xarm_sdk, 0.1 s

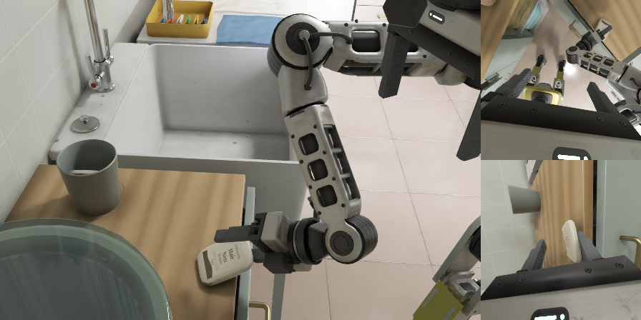R 465 -253 52, 58 -65 -50, -56 13 -82, 60. L 335 -64 398, 0 0 -100, 0 -100 0, 110. Camera 680 230 668, -33 -70 -63, -91 41 1
right.set_servo_cartesian([465.1, -253.5, 52.3, -121.4, -16.7, -128.4])
right.set_gripper_position(466)
left.set_servo_cartesian([335.1, -63.5, 397.6, 180.0, 0.0, 0.0])
left.set_gripper_position(850)

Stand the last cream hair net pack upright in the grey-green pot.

right.set_servo_cartesian([465.1, -253.7, 52.1, -121.3, -16.7, -128.4])
right.set_gripper_position(157)
